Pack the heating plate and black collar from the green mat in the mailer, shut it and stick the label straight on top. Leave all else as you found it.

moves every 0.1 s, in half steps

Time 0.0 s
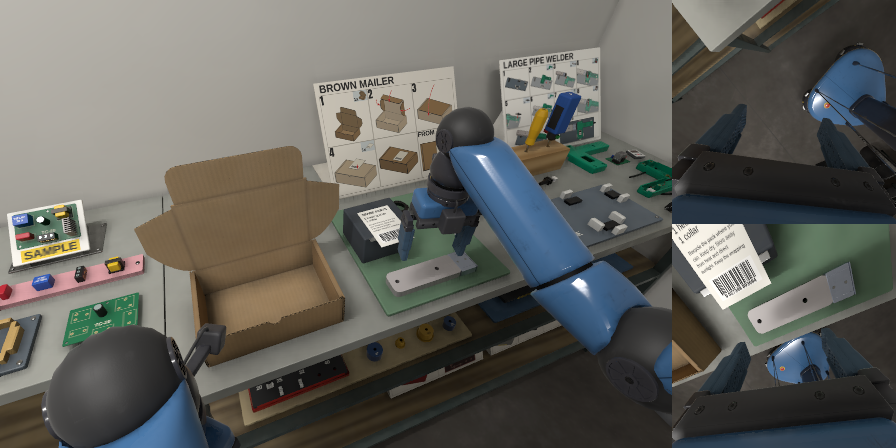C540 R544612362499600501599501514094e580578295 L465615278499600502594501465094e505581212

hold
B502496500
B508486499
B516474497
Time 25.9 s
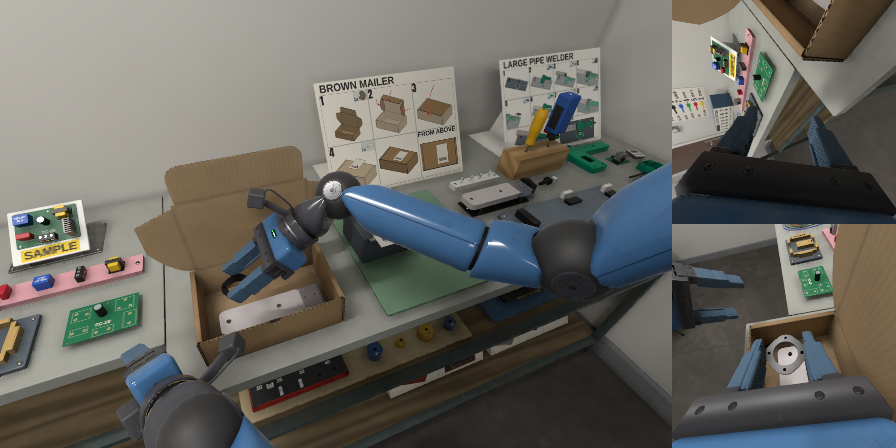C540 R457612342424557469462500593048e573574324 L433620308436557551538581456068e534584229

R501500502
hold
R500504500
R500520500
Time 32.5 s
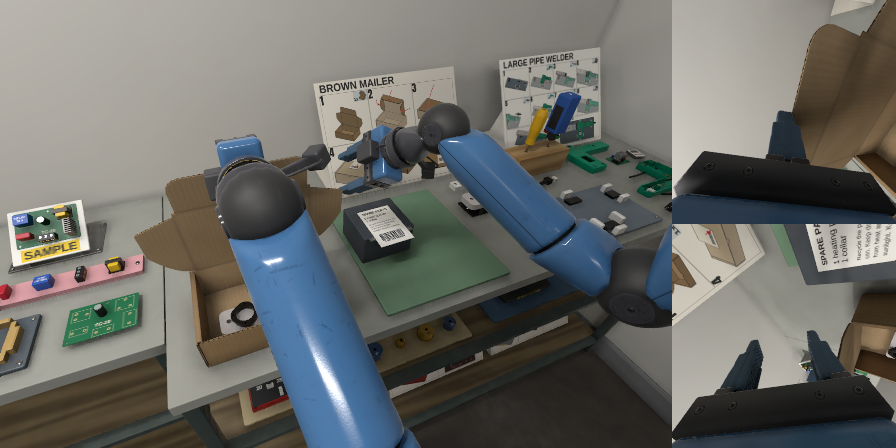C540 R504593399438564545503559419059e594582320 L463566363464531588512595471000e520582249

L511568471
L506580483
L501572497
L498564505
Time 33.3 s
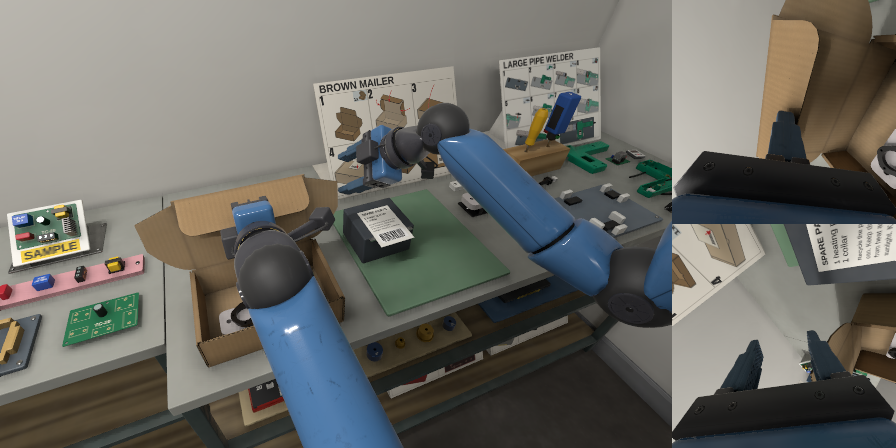C540 R504594399438564545503559419059e594582320 L464588361464533587513594469000e525584242

hold
hold
hold
hold
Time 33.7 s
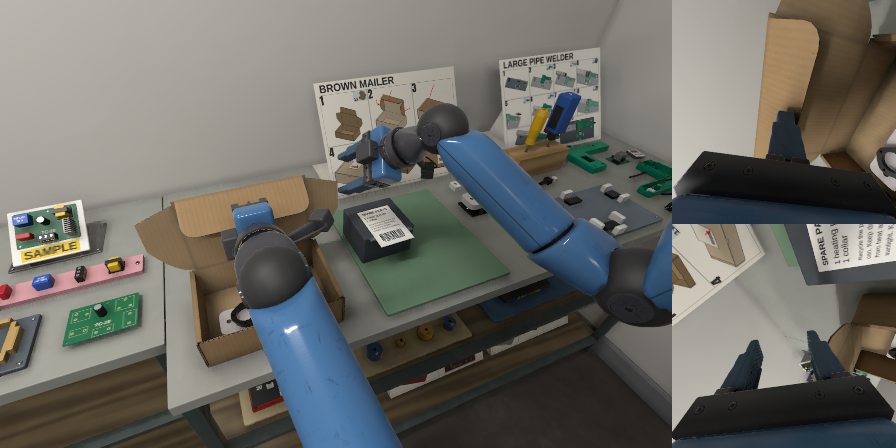C540 R504594399438564545503559419059e594582320 L464589361464534587513594469000e524584242

L509498479
L517494456
L519492448
L513494449499500498500
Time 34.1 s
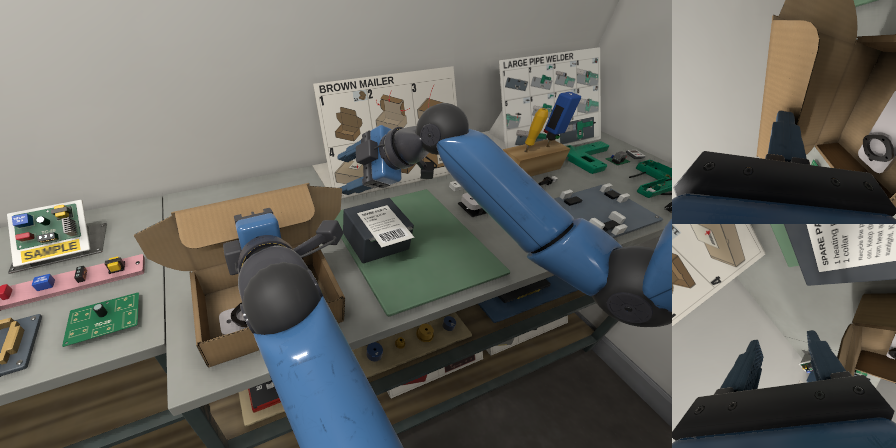C540 R504594399438564545503559419059e594582320 L468587352464534587513594469000e528584235

L491500459498498492500
L462504469495498487500
L428510479493500479500
L406514484492502474540
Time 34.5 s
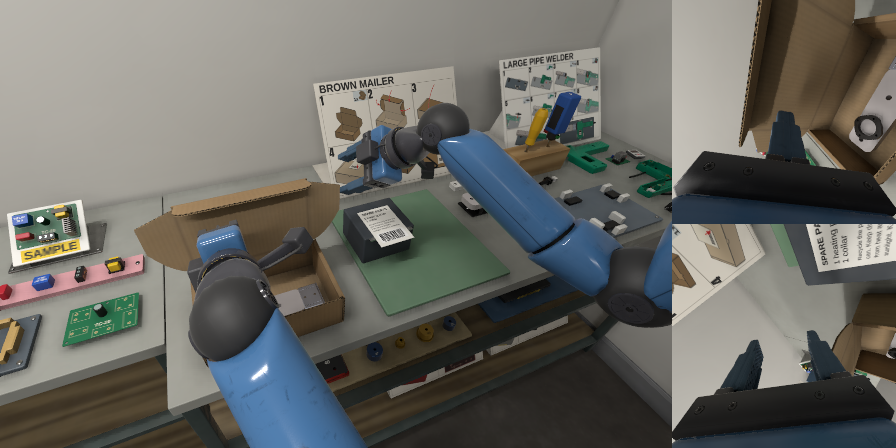C540 R504594399438564545503559419059e594582320 L457589346469541586525590465000e527584236

L394514491492504474540
L391510495491506475540
L390502500492510477540
L394496507492512477540
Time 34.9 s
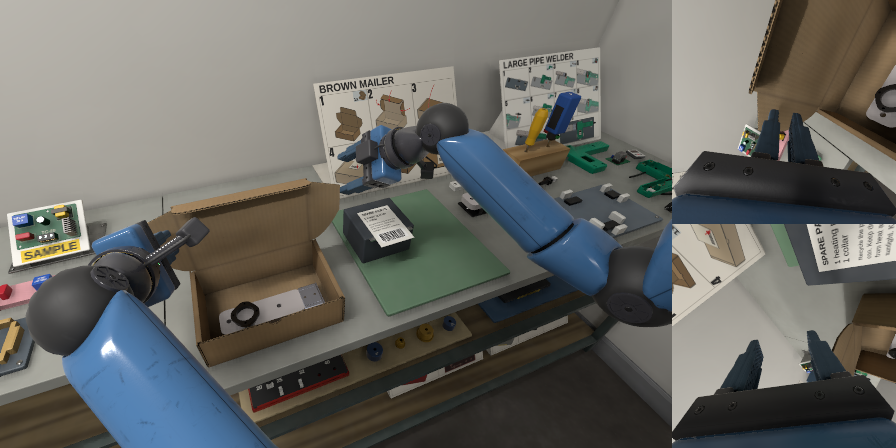C540 R504594399438564545503559419059e594582320 L433590345483551585538582458024e509580248

L400496515491512480540
L413500521489514481529
L429504524489512481500
L443506525490510483500
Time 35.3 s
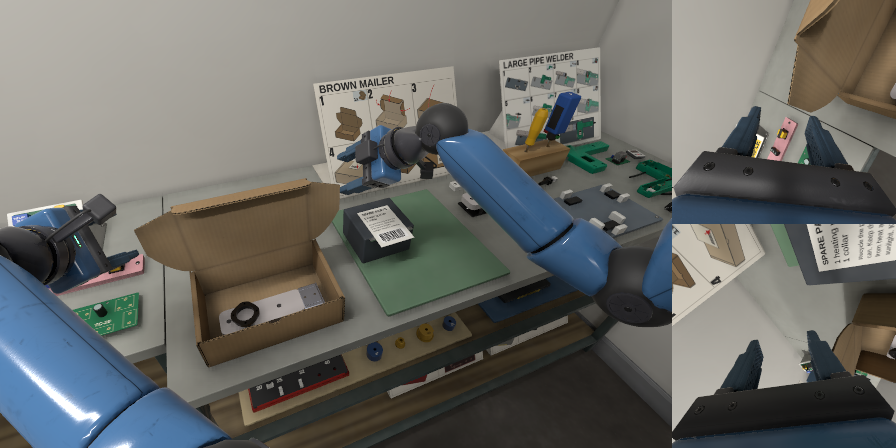C540 R504594399438564545503559419059e594582320 L414591350500558582546573449060e485567260

L457508529491508484500
L465508531489504485500
L474510531488502484500
L485510531491500484500
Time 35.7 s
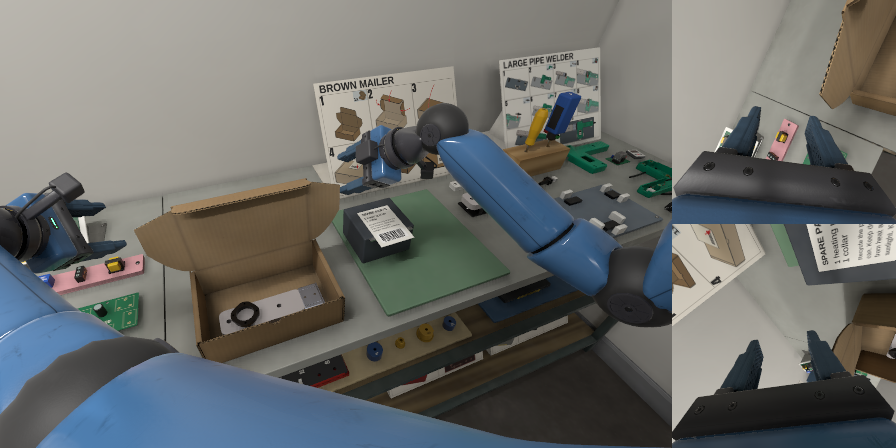C540 R504594399438564545503559419059e594582320 L407593357511563577552563442060e470551269

L503508526494498490500
L517504518495498496500
L514502508
hold
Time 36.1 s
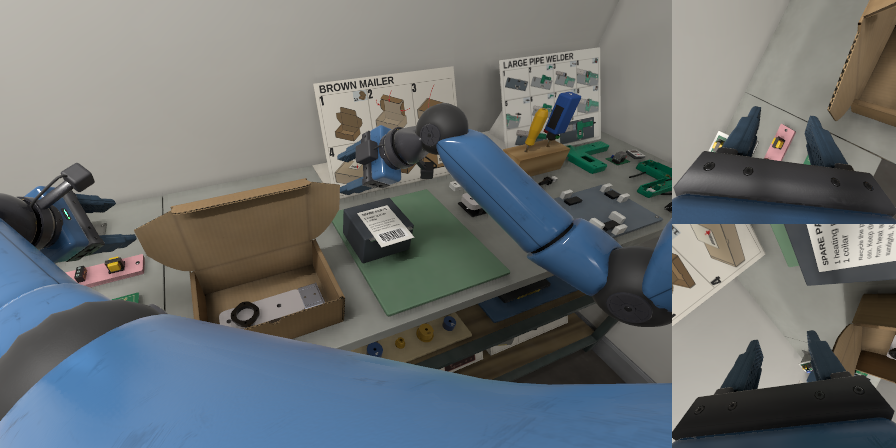C540 R504594399438564545503559419059e594582320 L409594360512564576555559441060e469547272

hold
hold
R488500495 L511500503499500498500
R480500489 L524500505
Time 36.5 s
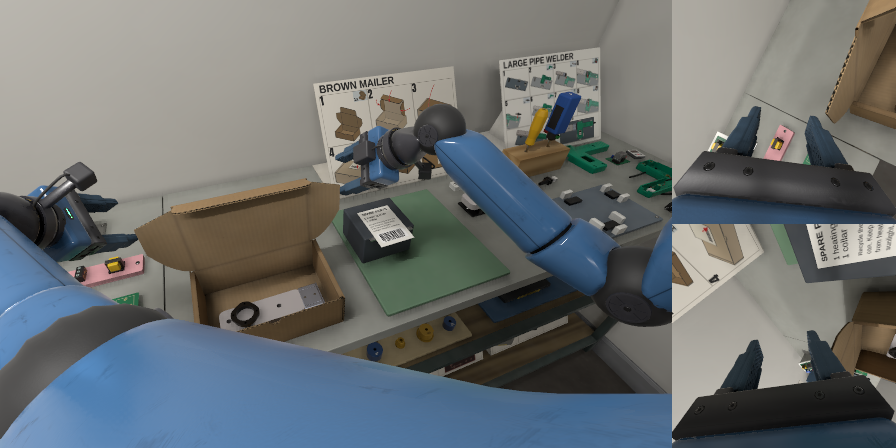C540 R502594398438564545503559419059e594582320 L411594361512564575555559441060e469548272

R486500480 L526500497499502498500
R497498474500498500500 L523498484
R501498469500496500500 L519498478500504500500
R497498467500494500500 L526498476502508499500
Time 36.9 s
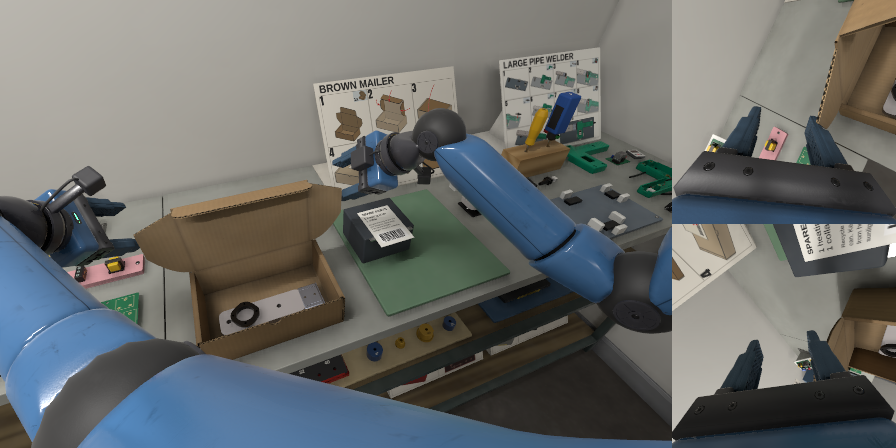C540 R501594393437565544505559419059e595582318 L415594357514565575554559439060e473554270

R493500463498490501500 L532500480501512497500
R486500460496484500500 L539502483498516497500
R477500460496476500500 L547500490495522496500
R468500463493470499500 L551500496494530497500
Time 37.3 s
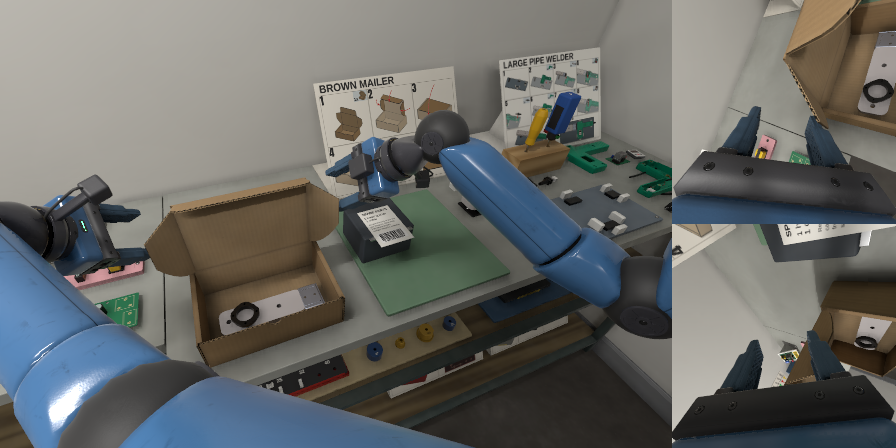C540 R498594385432566532518557420059e596582317 L423594353526566570545556431060e475557268

R460502470492466498500 L552502507494536497500
R457502476494462497500 L551502513494538497500
R462502478494466497500 L544502509492534498500
R470502476495472496500 L539504503493528499497
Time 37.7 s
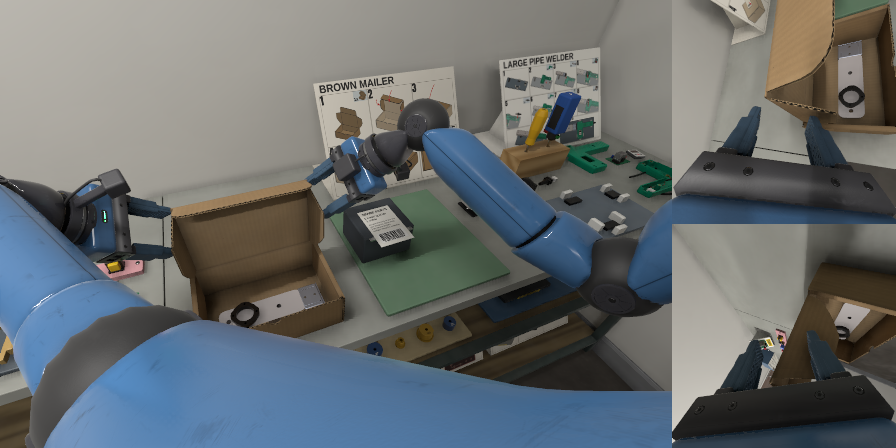C540 R490595379429570511540552424059e590580323 L433595355543570557525552418060e472550274

R482504471502476496500 L533504493499524503500
R490506466510478497495 L531506482505524509500
R501512461515480498500 L528510473510522513500
R507516459520482498492 L525518467513518515495
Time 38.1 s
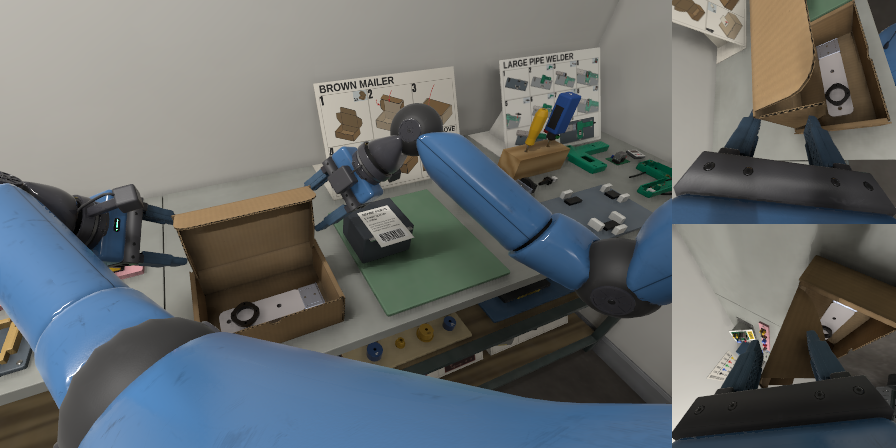C540 R489597372430571505553557437052e589580322 L439597351547571553507556418052e475553273

R508522461521482497500 L522524467515518514500
R510526465521482497500 L521526468513518515500
R510530469522478494500 L516532471514520520500
R512534473525474491511 L512534473513526523511
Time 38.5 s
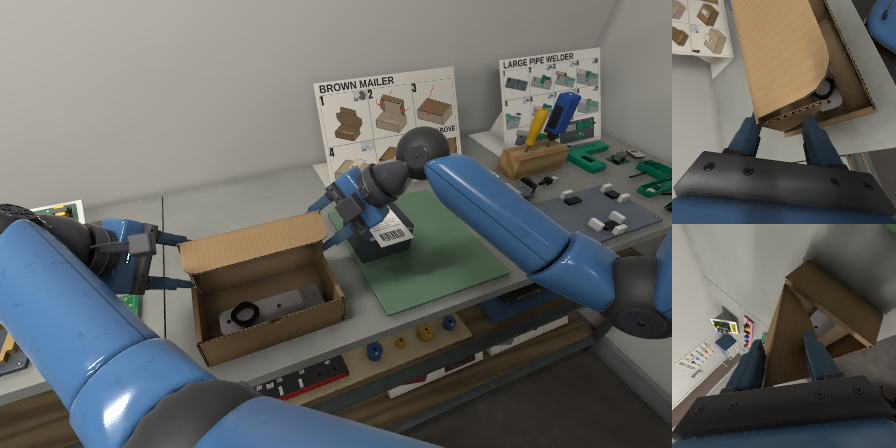C540 R491603364431573506564564457052e594582316 L443603344545572553486564425053e481562267

R517532477523472487500 L504532470508530526500
R522528483518472483500 L495528471503528526500
R517516490511482487500 L494516481500518516500
R505504497
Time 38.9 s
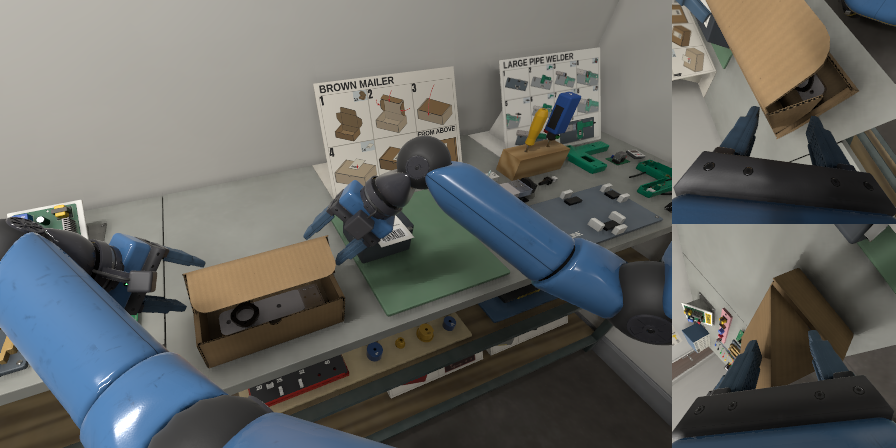C540 R495608361437578504575562476063e595582315 L442608339542577547464562430064e483564265

hold
L500500500
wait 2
R510510497506490494509 L480490493
R517518493510480490500 L461478483
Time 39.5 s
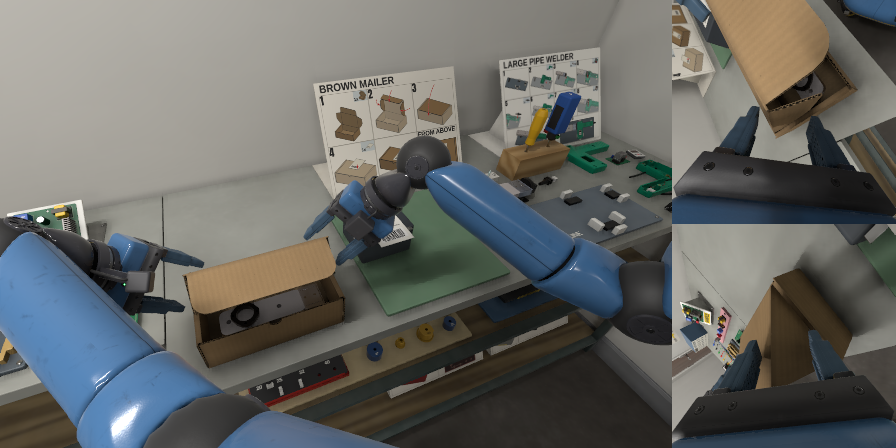C540 R495608361438579504576561479063e595583315 L441607339542577547464562430063e482563266

R514522488508486491500 L460468481504496502500
R510520485 L470462483509492504500
R506512490 L493454483516488507500
L515444482519486510460
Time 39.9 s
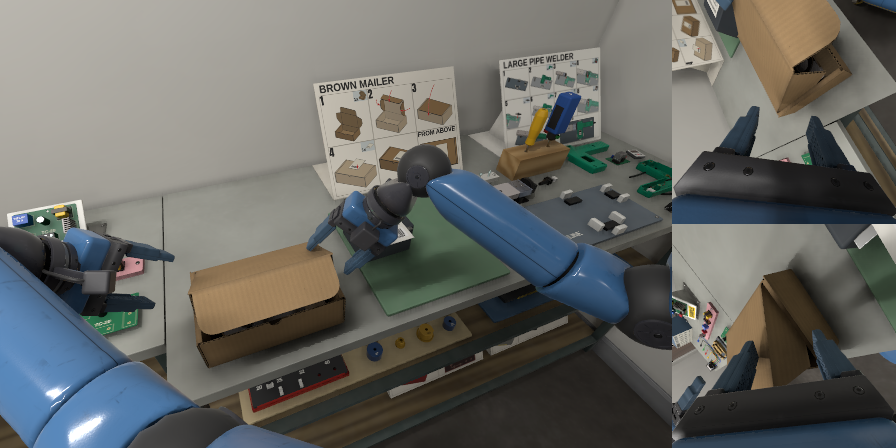C540 R497612359441581503580559486072e597583314 L434598335537575555466565433063e481564262

L538442481519484510460
R502502499499498498500 L551446480518480508460
L570462481517478502460
L586480481516476496461
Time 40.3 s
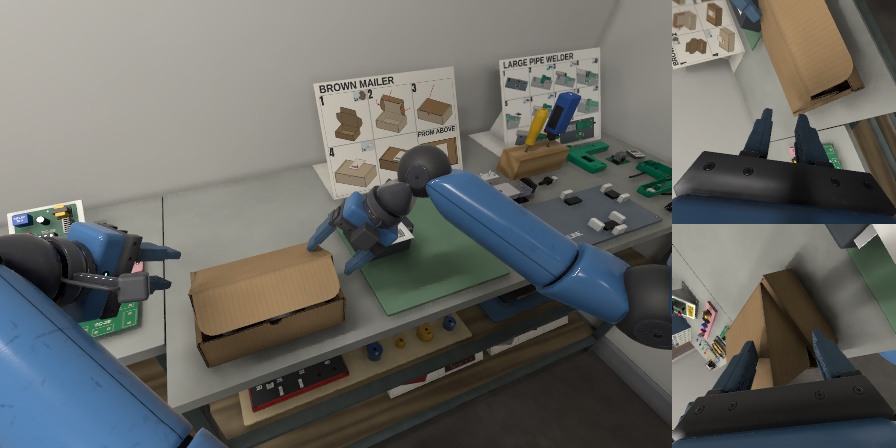C540 R497612359441581503580559486072e597583314 L445587330523569569472572437025e496575252

R502500499 L601502484517472490500
L611518485516468484500
L613528489514468480500
L610536491513470479500
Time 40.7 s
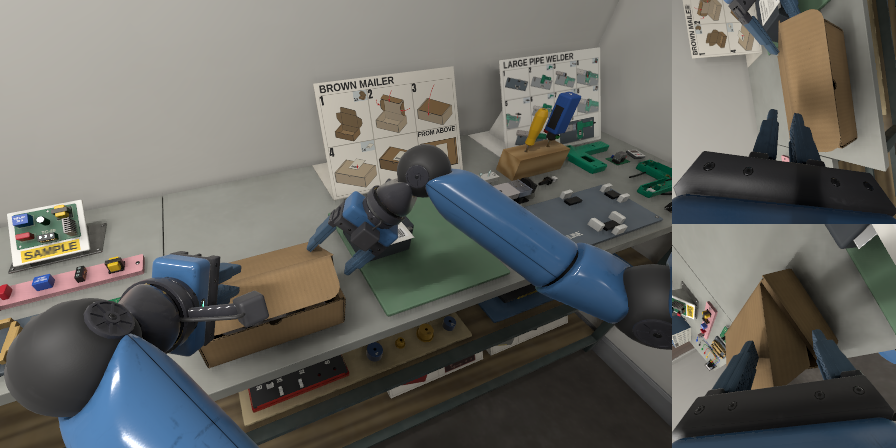C540 R497612359441581503580558486072e597583314 L468590327512559580494581442012e523584238

L600542494513474479500
L582544499512478481500
L551538508507486489500
L521532513503492494500
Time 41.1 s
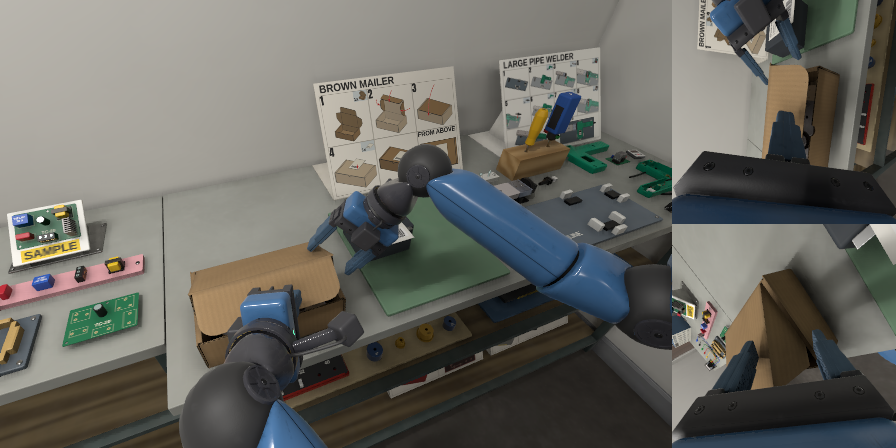C540 R498612359441581503580558486072e597583314 L486599328505551586513585449000e540583223

L506518510
hold
hold
hold
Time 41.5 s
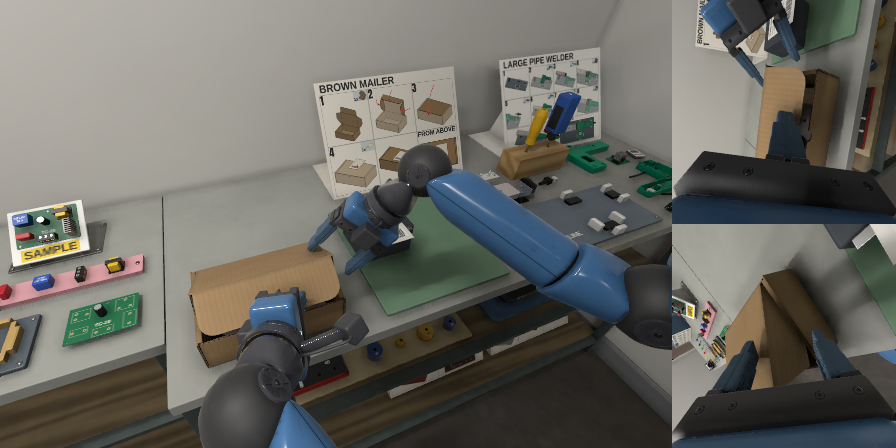C540 R498612359441581503580558486072e597583314 L487602329504550586515585450000e540583222

R499502498500502500500 L498514505
L498530513503502501500
L497536515
R498500501 L494536517
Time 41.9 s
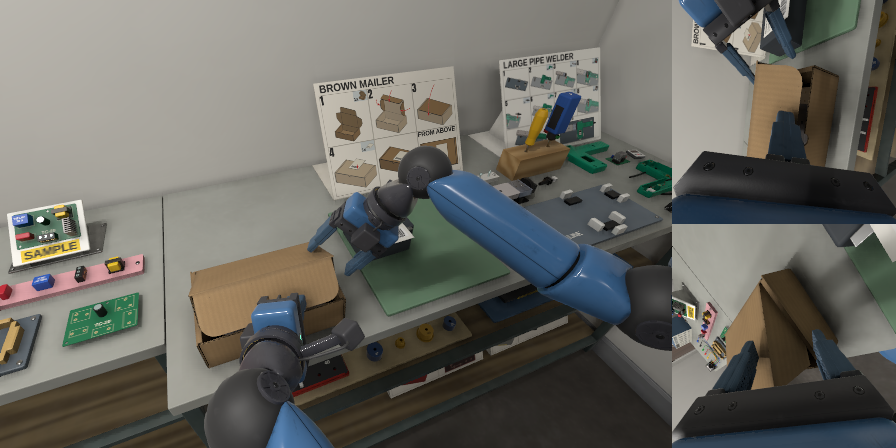C540 R498612359441581503580558485072e597583314 L486608332505549587515586451000e539583223

L492536518
L492534518
R502500499 L493528516
R501502497 L495520512
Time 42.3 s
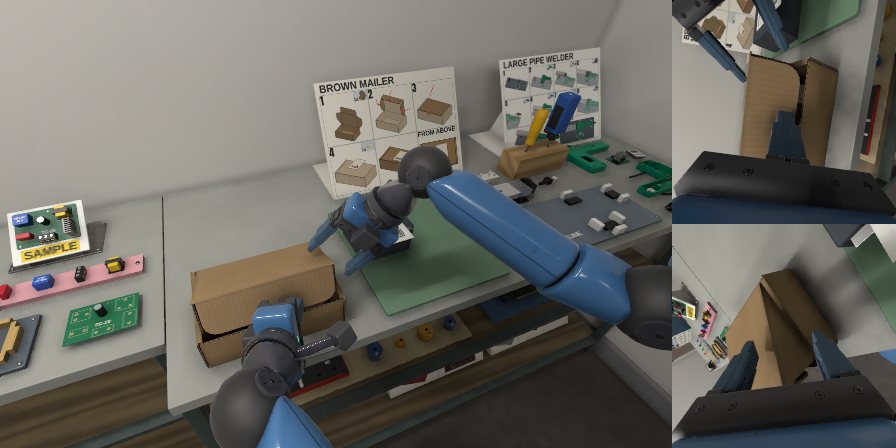C540 R498612359441581503580558485072e597583314 L484614335505549587515586451000e536584226

R502508495 L496512509
R502514492 L497506506
R502518492
R502518492
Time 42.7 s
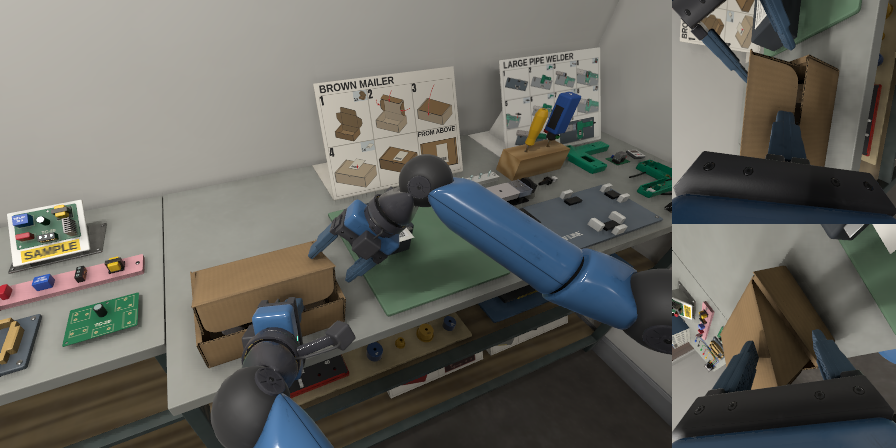C540 R498615357441581503580559485072e598583312 L484616336505549587515586450000e536584227

R503518489 L500500500
R504522486499500498500 L502498495
R504524486 L505494484
R502522487 L509494474
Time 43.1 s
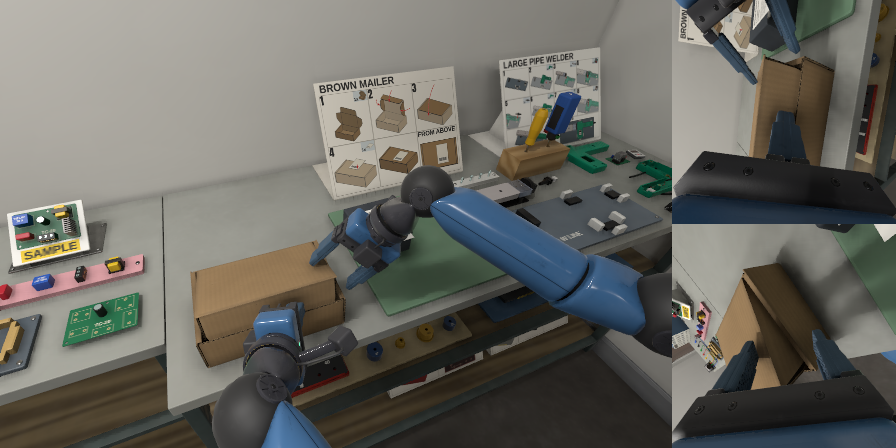C540 R499619355441580504579559485072e600584311 L485615334505549587515586450000e537584225

R501522486 L513492465
R502520487 L517490461
R502520487 L515484462
R500520488 L513480465
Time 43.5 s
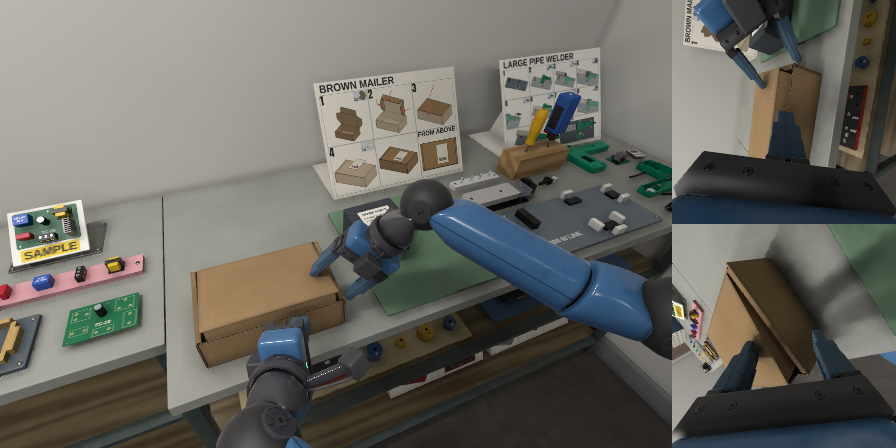C540 R499623353441581503579559485072e602584310 L488613325505549587515586450000e543583220

R500520488 L512476473
R499518489 L508476477
R500516491 L506480483
R499514494 L506486485
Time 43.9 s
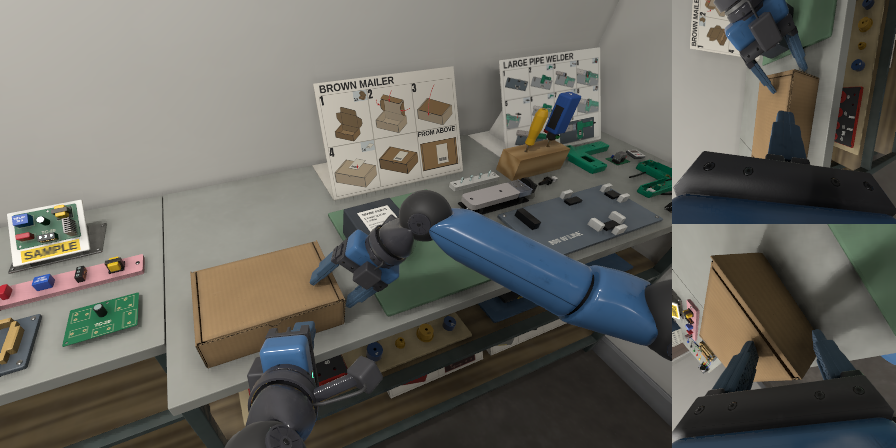C540 R499626351441581504579559485072e602584309 L490608320505549587515586450000e547581217

L502492492
hold
hold
R507480501 L492500507498504501500
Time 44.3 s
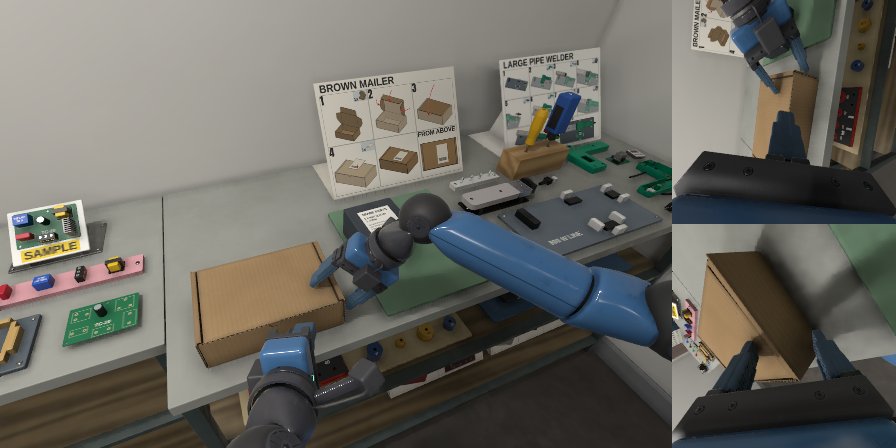C540 R499626350441581503580559485072e603584309 L490608320505550587514586450000e548581217

R514458504499500498500 L486502515499508503500
R520450511491510500500 L480502521498512505500
R529454516478520501500 L474504524498516505500
R540464521464530502500 L468504529499520507500
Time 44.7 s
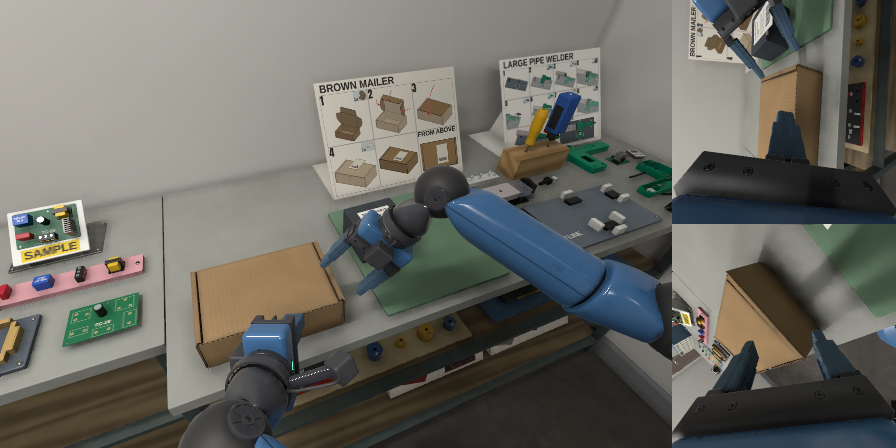C540 R505616353441581500577556470072e604584309 L485608325512551585506586449000e541583223

R543472524455540502500 L464504534498522508500
R546480525450544501500 L462504538498524508500
R546484525447544500500 L461504536499524507500
R546486525447544500500 L461504533498524505500
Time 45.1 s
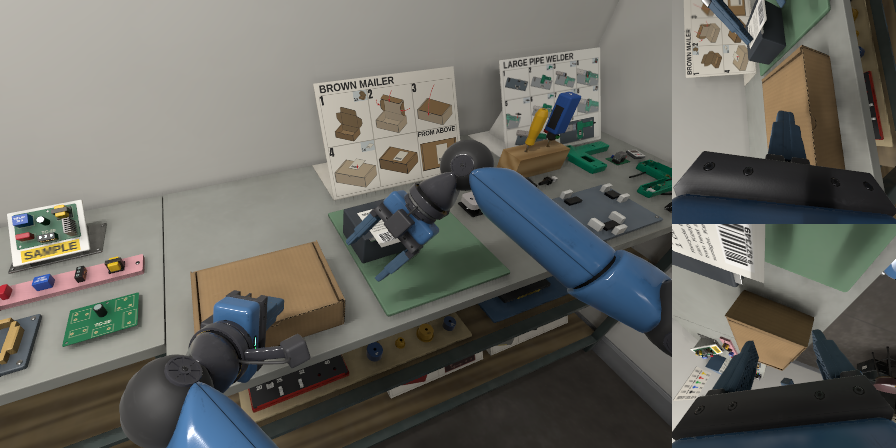C540 R515612359439578489559536428072e605584309 L477609333525552582491585448000e527584235

R545486523445544501460 L461504533498522505500
R545488523445542501500 L463502532498522505500
R546490525445540501500 L465502531498522505500
R543492524445540501500 L467502530498520505500
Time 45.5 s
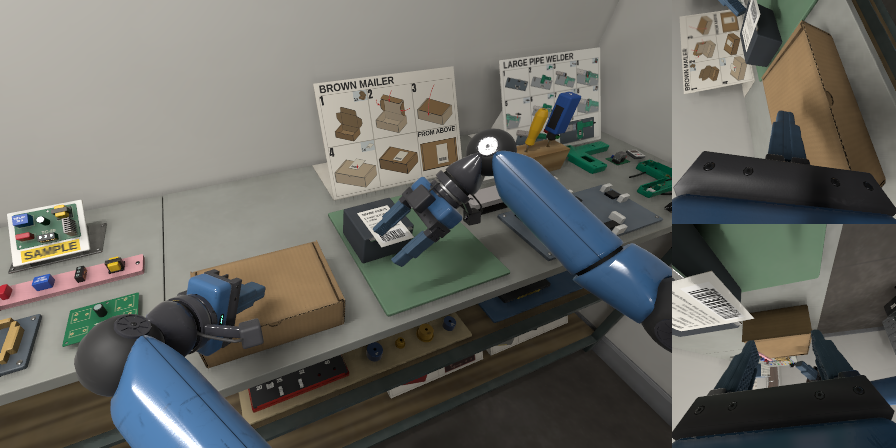C540 R525609364433571478531500405062e606584311 L468610340536554576479584450000e512582246

R543492524444538502500 L468502529500518504500
R543492524441536501500 L471500526499516503500
R542492525441534501500 L472500523499516503500
R539494524441532501500 L472500523499516503500
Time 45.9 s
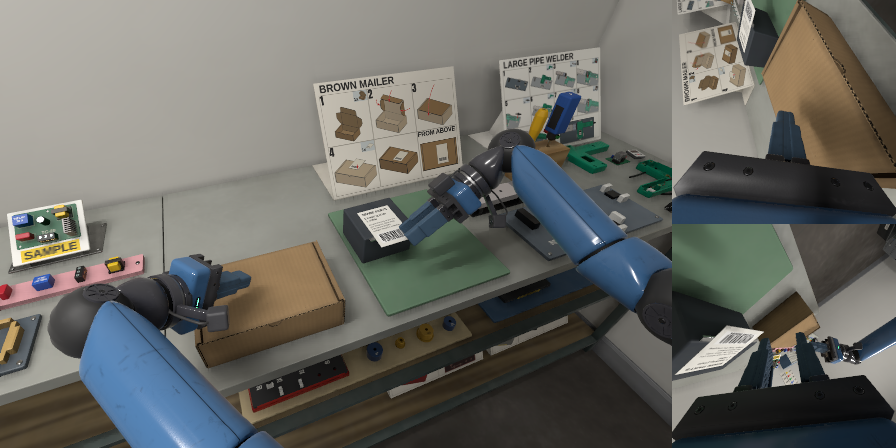C540 R534607370425558468505457410032e607584314 L462610346545555570471584454000e500576255

R537498525439530502500 L473500522499514503500
R536502528437528503500 L477500520499512503500
R535506529437526503500 L477500520498512501500
R528512530436524501500 L477498520498512501500
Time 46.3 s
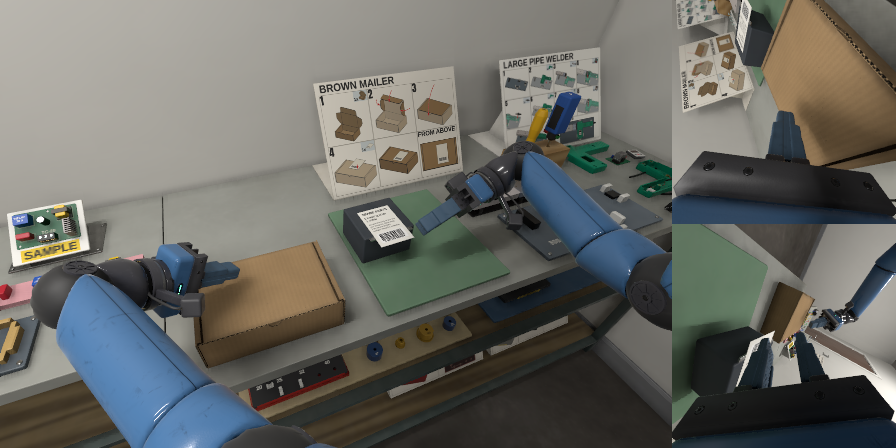C540 R542608376416539461489420442032e607583319 L456611350551556565466583456000e490569263

R524516530436524501500 L478498517499510503500
R517518530441520501500 L479500516499508503500
R510520526447516500500 L481500515498508501500
R507516521459512500500 L484498512498506501500
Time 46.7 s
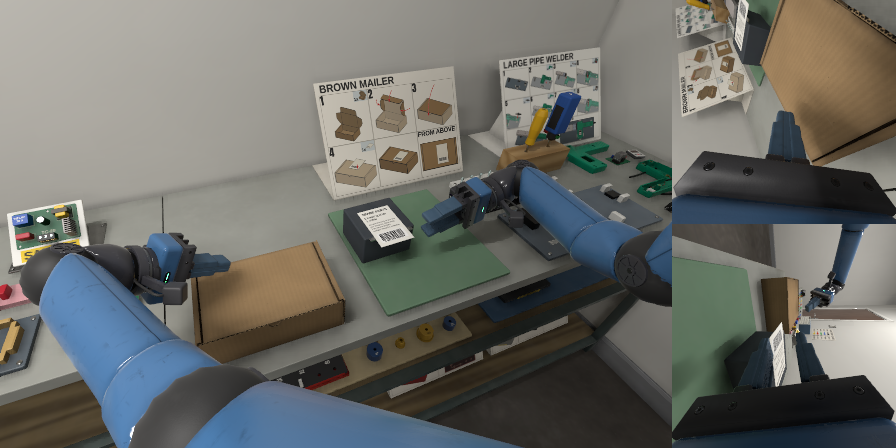C540 R546612382411521460484403483032e607581327 L452610354555557561462582458000e482561270

R505510513472508500500 L486498508498504501500
R501504506487504501500 L491498505
hold
R502500499500500500500
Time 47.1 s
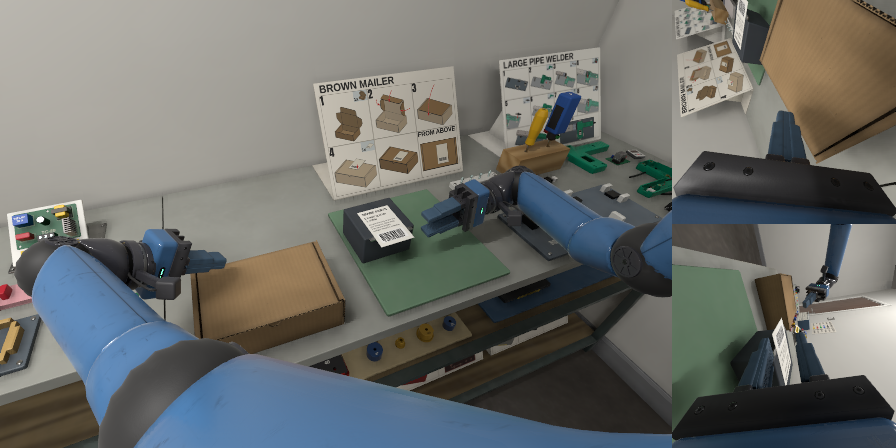C540 R546613384410517461484401493032e607581330 L450610355556557560461582458000e479557272

R502500499
R499502498
R489518493
R479532487
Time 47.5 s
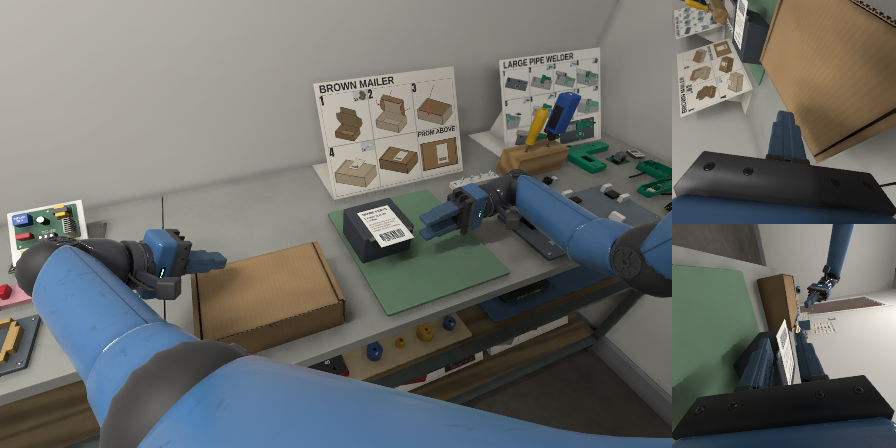C540 R544616383410517461484401493032e607581330 L450610355556557560461582458000e479557272

R468526484
R462514482
R465506483
R473500488
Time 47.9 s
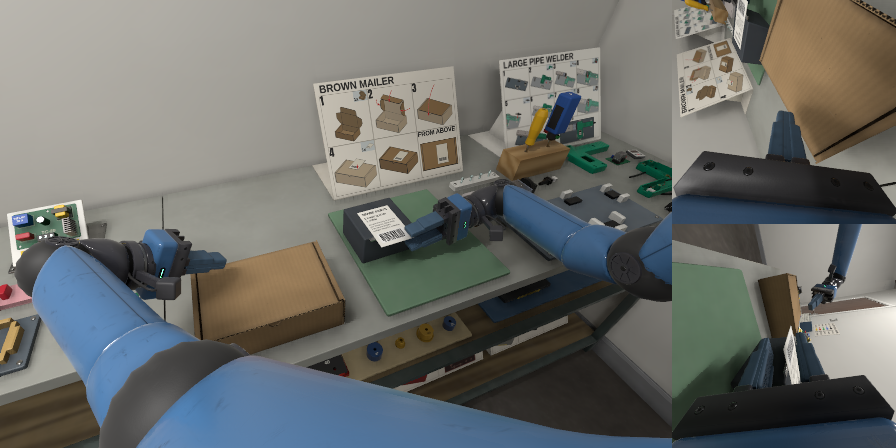C540 R537619379410517461484402493032e605581329 L450610355556557560461582458000e479557272

R485498494
hold
hold
R503498501499500498468
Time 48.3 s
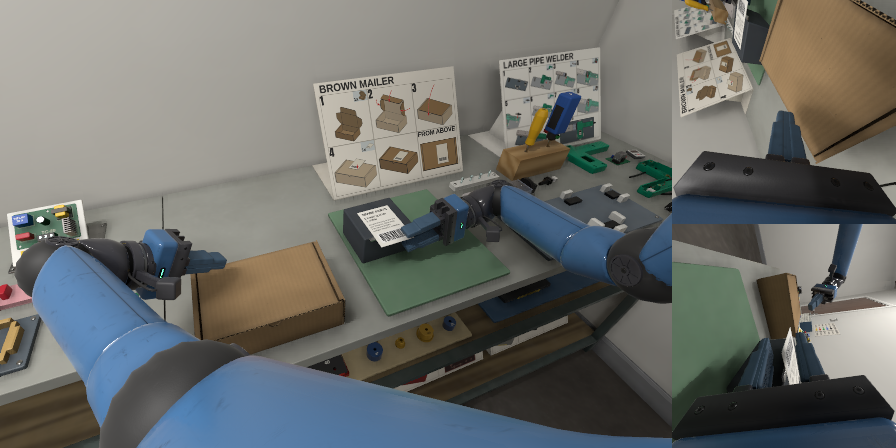C540 R536619379410517461484402493032e605581328 L450610355556557560461582458000e479557272

hold
R500500500500500500500
R499500498
hold
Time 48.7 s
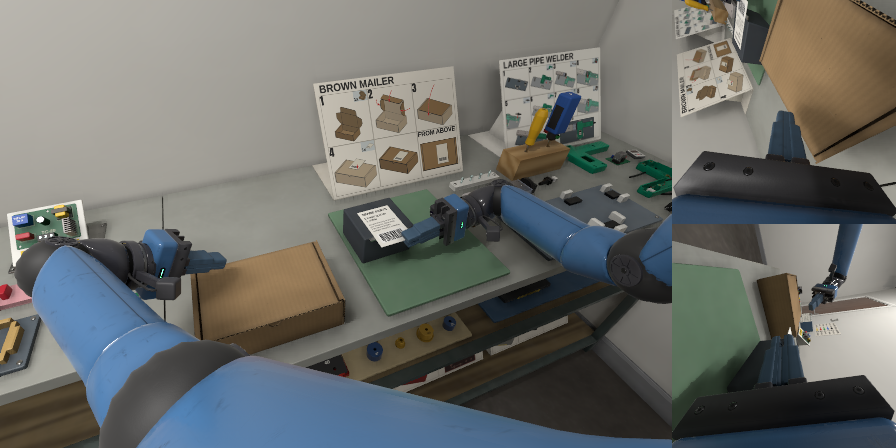C540 R536618379410517461484401493000e605581328 L450610355556557560461582458000e479557272

hold
hold
hold
R499486503
R498468504
